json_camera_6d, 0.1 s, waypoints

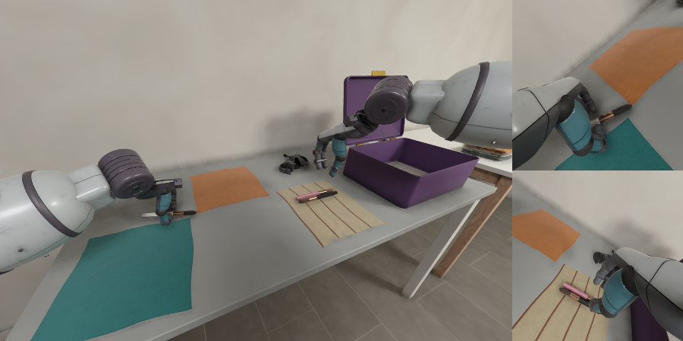R 233 -10 607, -1 88 47, -36 -44 82, 34, tips 21 31 153, 30 85 154, 5 86 154. L -281 146 610, 0 88 48, 20 47 -86, 17, tips 24 -32 133, 26 -84 135, 8 -54 93. Base. Head -16 28. Camera 1212, 0 -88 -47
{"right": {"position": [0.233, -0.010, 0.607], "rotation": [-0.933, 0.163, -0.320, -0.359, -0.443, 0.821], "gripper": 0.034, "thumb": [0.021, 0.031, 0.153], "index": [0.030, 0.085, 0.154], "middle": [0.005, 0.086, 0.154]}, "left": {"position": [-0.281, 0.146, 0.610], "rotation": [0.981, -0.094, 0.172, 0.196, 0.467, -0.862], "gripper": 0.017, "thumb": [0.024, -0.032, 0.133], "index": [0.026, -0.084, 0.135], "middle": [0.008, -0.054, 0.093]}, "base": [0.000, 0.000, 0.000], "head": [-0.281, 0.485]}

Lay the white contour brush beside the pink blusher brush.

{"right": {"position": [0.233, -0.009, 0.608], "rotation": [-0.936, 0.163, -0.312, -0.352, -0.450, 0.821], "gripper": 0.033, "thumb": [0.021, 0.031, 0.153], "index": [0.030, 0.085, 0.154], "middle": [0.005, 0.086, 0.154]}, "left": {"position": [-0.281, 0.146, 0.610], "rotation": [0.983, -0.089, 0.162, 0.184, 0.464, -0.866], "gripper": 0.017, "thumb": [0.024, -0.032, 0.133], "index": [0.025, -0.085, 0.135], "middle": [0.008, -0.054, 0.093]}, "base": [0.000, 0.000, 0.000], "head": [-0.281, 0.485]}
